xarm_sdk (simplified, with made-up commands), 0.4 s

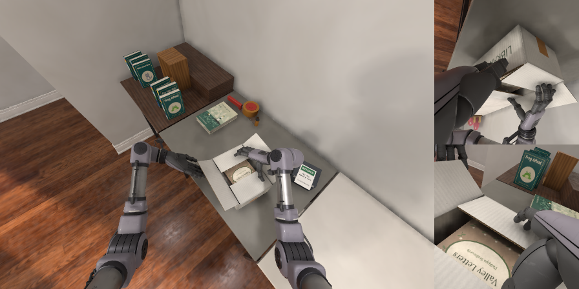R 547 -152 115, -17 25 -95, 76 65 3, 96, tips 17 -38 106, 29 132 104, 5 134 105, -19 135 100, -45 125 82. L 562 74 231, 24 -93 27, 36 34 87, 30, tips 56 -104 74, 30 -143 97, 5 -154 102, -20 -144 98, -44 -123 85. Base. Head 0 58. Camera 229 0 837, 53 0 -85, 0 -100 0
right.set_servo_cartesian([546.9, -151.6, 114.9, 178.1, -17.7, 131.0])
right.set_gripper_position(850)
right.move_thumb(16.7, -38.1, 106.4)
right.move_index(29.1, 132.4, 104.2)
right.move_middle(5.0, 133.5, 104.9)
right.move_ring(-19.2, 134.8, 100.2)
right.move_little(-45.0, 125.1, 81.6)
left.set_servo_cartesian([561.7, 73.7, 231.4, 72.7, 24.4, 7.0])
left.set_gripper_position(262)
left.move_thumb(55.6, -103.7, 74.2)
left.move_index(30.3, -142.9, 96.8)
left.move_middle(5.0, -153.7, 102.0)
left.move_ring(-20.1, -144.3, 97.8)
left.move_little(-44.5, -122.9, 84.7)
base.move(0.0, 0.0, 0.0)
head.move(0.0, 58.0)

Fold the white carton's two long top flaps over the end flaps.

right.set_servo_cartesian([543.6, -151.5, 107.8, 178.5, -17.9, 130.7])
right.move_thumb(13.2, -38.0, 106.4)
right.move_index(29.0, 132.4, 104.1)
right.move_middle(5.0, 133.5, 105.9)
right.move_ring(-19.2, 131.0, 103.0)
right.move_little(-45.1, 125.3, 81.6)
left.set_servo_cartesian([561.7, 73.6, 231.1, 72.8, 24.5, 7.2])
left.move_index(30.3, -143.2, 96.3)
left.move_ring(-20.1, -144.8, 97.5)
left.move_little(-44.2, -123.9, 84.0)
head.move(0.2, 58.0)
